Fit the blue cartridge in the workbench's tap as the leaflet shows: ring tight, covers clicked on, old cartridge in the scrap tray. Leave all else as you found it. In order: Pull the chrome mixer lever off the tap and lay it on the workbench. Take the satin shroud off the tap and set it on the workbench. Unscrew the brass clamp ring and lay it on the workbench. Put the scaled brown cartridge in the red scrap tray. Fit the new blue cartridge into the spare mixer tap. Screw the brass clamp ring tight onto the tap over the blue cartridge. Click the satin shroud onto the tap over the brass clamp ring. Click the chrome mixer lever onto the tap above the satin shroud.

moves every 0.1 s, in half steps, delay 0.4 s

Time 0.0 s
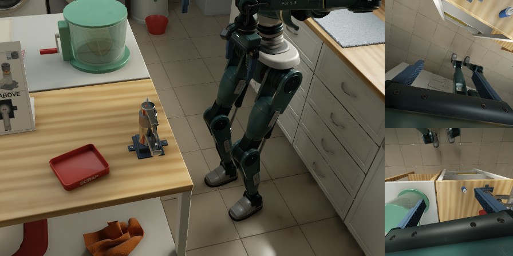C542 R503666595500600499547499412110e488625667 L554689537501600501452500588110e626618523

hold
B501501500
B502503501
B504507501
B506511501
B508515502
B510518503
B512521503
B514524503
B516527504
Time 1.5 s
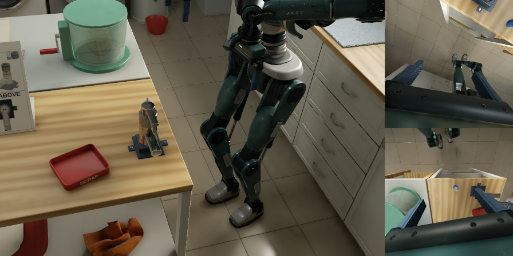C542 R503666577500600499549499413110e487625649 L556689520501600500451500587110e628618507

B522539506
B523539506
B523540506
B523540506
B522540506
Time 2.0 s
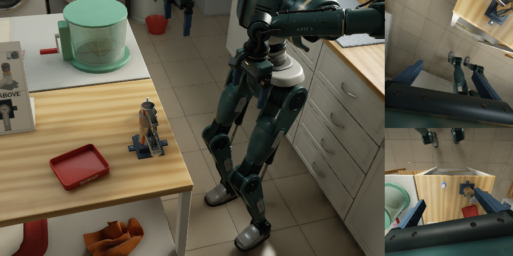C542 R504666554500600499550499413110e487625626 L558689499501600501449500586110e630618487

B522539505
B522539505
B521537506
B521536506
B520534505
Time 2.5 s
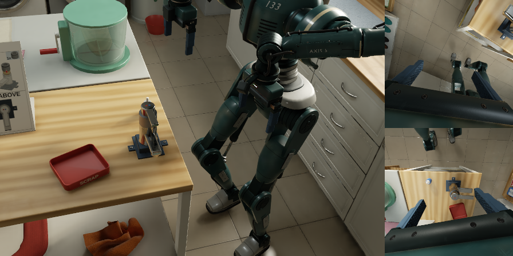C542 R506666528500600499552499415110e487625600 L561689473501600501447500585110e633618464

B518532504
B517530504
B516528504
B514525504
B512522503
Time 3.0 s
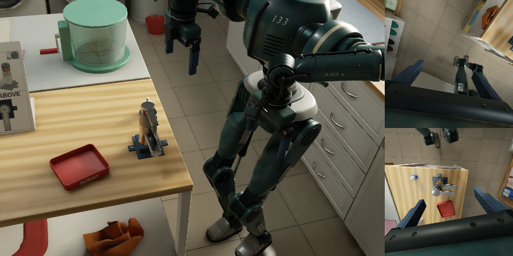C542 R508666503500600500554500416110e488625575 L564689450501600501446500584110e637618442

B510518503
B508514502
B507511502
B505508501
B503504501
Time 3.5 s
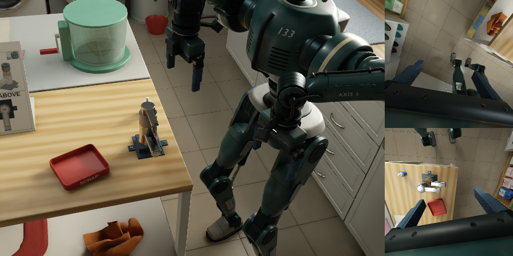C542 R510666486500600500555500416110e489625557 L567689433501600501444500583110e639618426

hold
hold
hold
hold
hold
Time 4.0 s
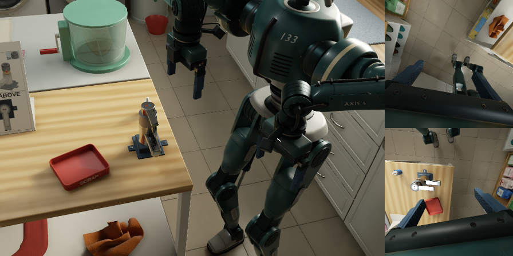C542 R510666479500600500555500417110e489625550 L568689427501600501444500583110e640618420

R487504519500518500470
R471508542500540500500
R454512567500562500500
R446514583500576500500
R440518589500584500500
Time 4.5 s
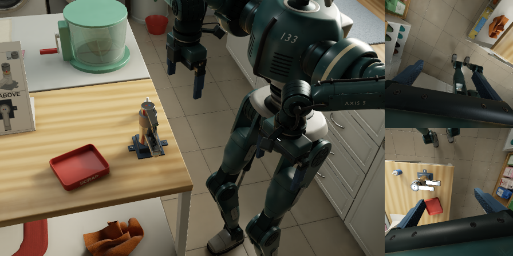C542 R510666479500600499555499417110e489625550 L568689427501600501444500583110e640618420

R439524590503586500500e486504598
R444538584503586500500e492510592
R450554575500584500500e495520582
R461576562500586500500
R471592545501586502500
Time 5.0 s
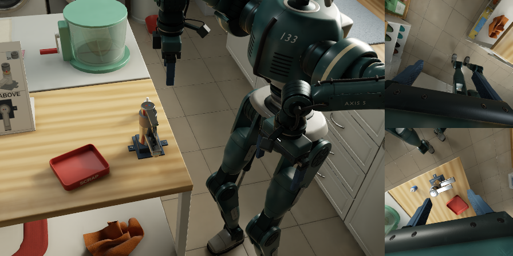C542 R499669497500600499502499400080e483626570 L568689427501600501444500583110e640618420

R486600525503584500500
R494600512502580499500
R498584504500566500500
R500558500498546501500e496512498
R502530499498526501500
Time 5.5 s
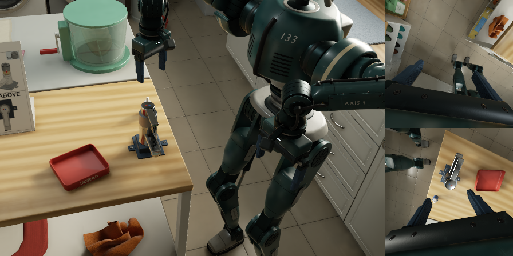C542 R486686514500600500430500428080e481632589 L568689427501600501444500583110e640618420

hold
hold
R500500500
R500504500500498500482
R495524496
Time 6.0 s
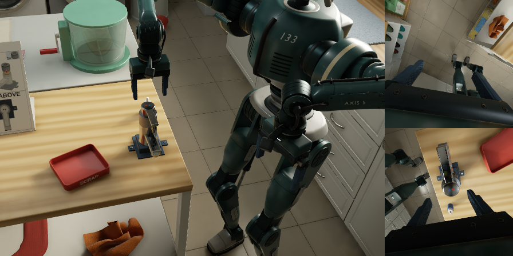C542 R486705516500600500404500472080e479638590 L567689427501600501444500583110e640618420

R491544494
R492552496
R496550498
R499540498
R500528500
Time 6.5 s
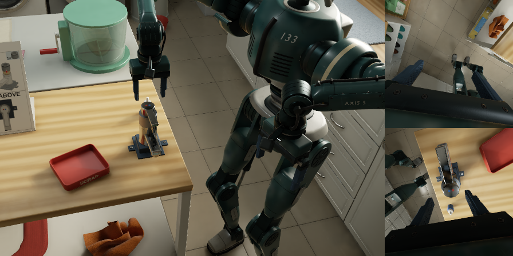C542 R485707515500600500404500472066e479639589 L568689427501600501444500583110e640618420

R500514500
hold
hold
R500500500500498500469
hold
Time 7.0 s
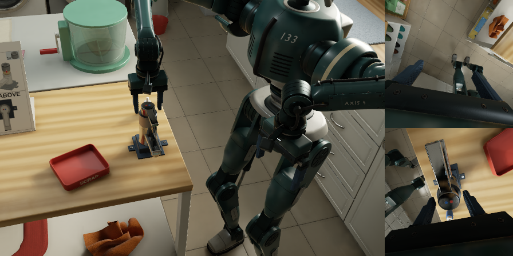C542 R484718515500600500404500472062e477644587 L568689427501600501444500583110e640618420

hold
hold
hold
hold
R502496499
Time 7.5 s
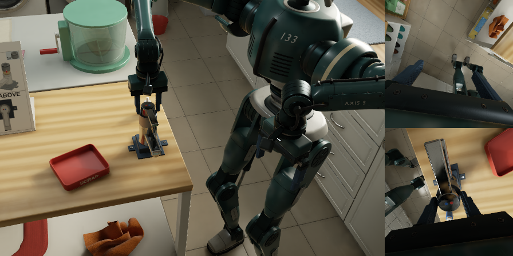C542 R484719515500600500404500471047e477644587 L568689427501600501444500583110e640618420

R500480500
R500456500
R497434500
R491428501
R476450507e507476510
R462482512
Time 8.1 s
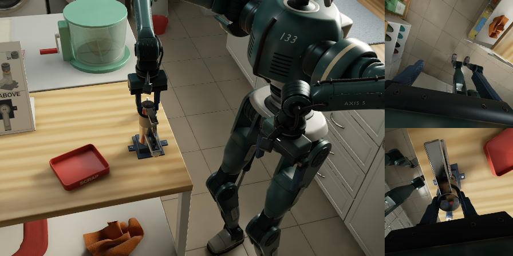C542 R484716515500600500404500471043e477644587 L567689427501600501444500583110e640618420

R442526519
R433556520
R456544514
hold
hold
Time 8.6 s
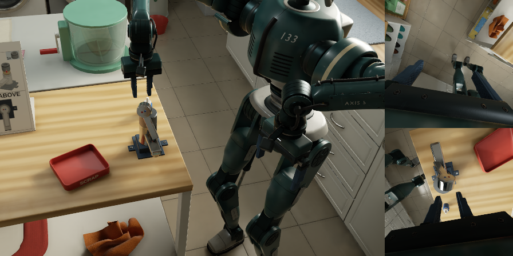C542 R478705516500600500404500471031e479638590 L568689427501600501444500583110e640618420

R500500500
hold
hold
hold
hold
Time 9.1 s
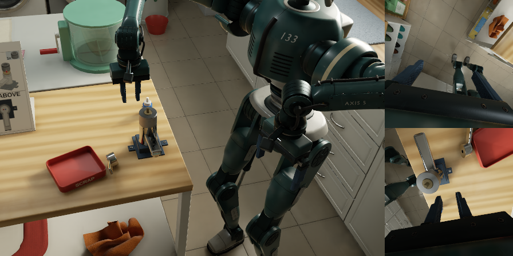C542 R471712519500600500404500471031e478643592 L568689427501600501444500583110e640618420

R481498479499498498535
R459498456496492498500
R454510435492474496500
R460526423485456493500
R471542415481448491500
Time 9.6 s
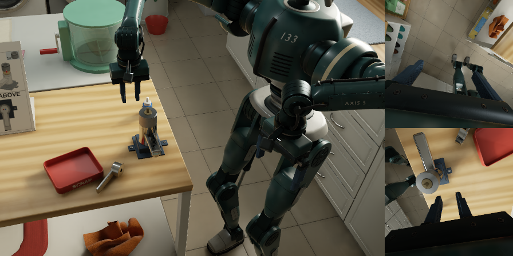C542 R470712519500600500404500471031e478643592 L568689427501600501444500583110e640618420

R482550412481446491500
R489554412482446488500
R493556417485446486500
R501568436487448485500
R510576456487450485500
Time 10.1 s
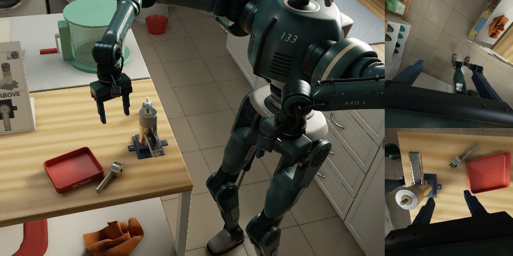C542 R460718500508599490418501442066e476649578 L568689427501600501444500583110e640618420

R514572478491458487500
R513556491493468490500
R509532499497480495500
R504512499
hold
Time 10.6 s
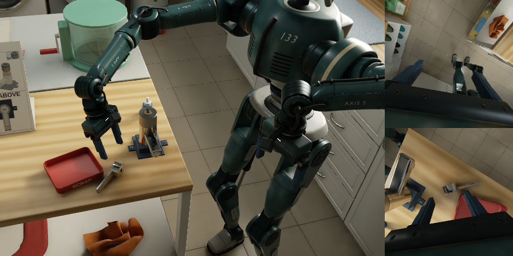C542 R460735483527595486454501411066e480665556 L568689427501600501444500583110e640618420

R500500500
R500504500
R508524497
R515546494
R517550493
R513540494
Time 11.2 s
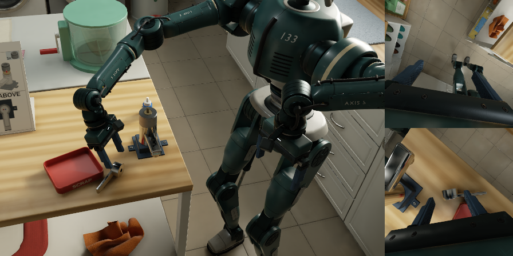C542 R462741482532594488465500406066e483671551 L568689427501600501444500583110e640618420

R509530496
R506522498
R503512500
hold
hold
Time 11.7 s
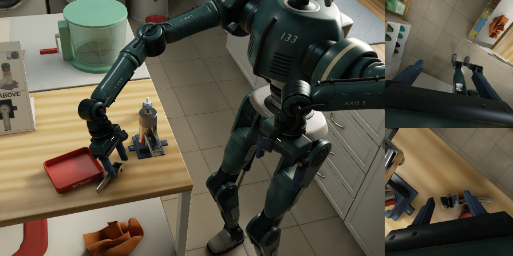C542 R465750481532594488465500406066e485676548 L568689427501600501444500583110e640618420

R500500500500500500465
hold
hold
hold
hold
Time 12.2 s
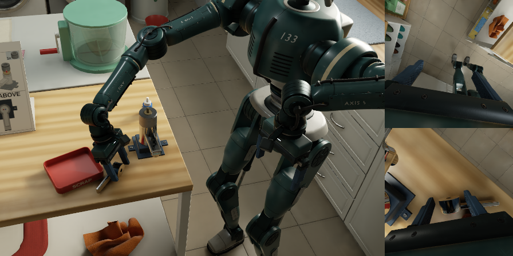C542 R466753481532594488465500406066e486677548 L568689427501600501444500583110e640618420

hold
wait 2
R500484500
R500466500
R499448498
R498438501501498504500
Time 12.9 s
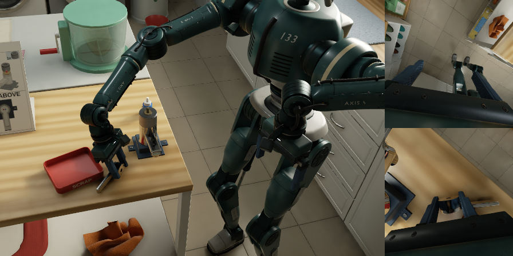C542 R466753481532594488465500406043e486677548 L568689427501600501444500583110e640618420

R492430506505494514500
R486436515509488523500e485436520
R473464534510486527500e485448528
R458496555509486530500
R443518572510484535500
